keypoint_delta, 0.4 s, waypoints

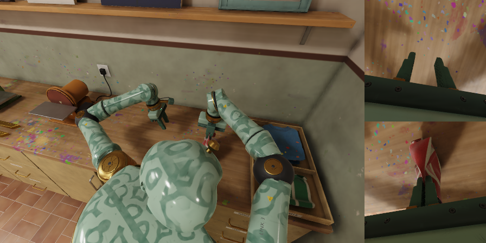R 114 570 514, -5 100 8, 96 7 -28, 3. L -97 615 640, 30 95 1, -26 9 -96, 39. Base. Camera 738, -1 68 73, 100 1 0

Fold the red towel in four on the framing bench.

R529550490506500499498500501 L500500501499499498499500498 B500500500
